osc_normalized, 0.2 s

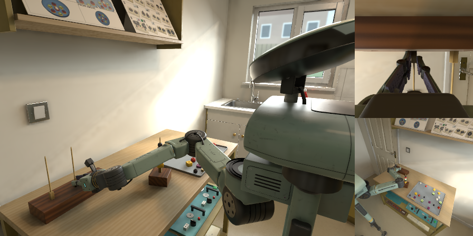R 884 99 77, 93 1 -37, -1 100 0, 13. Base. Camera 128 550 574, 50 -82 -27, -85 -52 1

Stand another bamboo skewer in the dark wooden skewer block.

[0.000, 0.000, 0.000, 0.000, 0.000, 0.000, 0.50, 0.000, 0.000, 0.000]
